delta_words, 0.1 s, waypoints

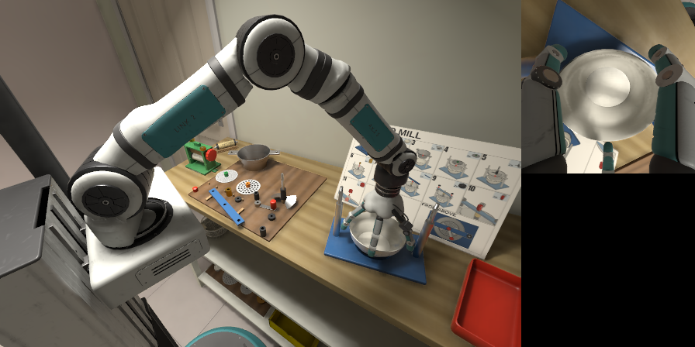R 300 572 493, 0 100 0, -67 0 75, 158, tips 0 -94 144, 89 -30 144, 55 76 144, -55 76 144, -90 -29 144. Base. Camera 1650, -5 56 83, 100 10 0

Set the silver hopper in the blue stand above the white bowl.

R up 77t500499501i501500501m500499501r500499501l499499500 B501500500
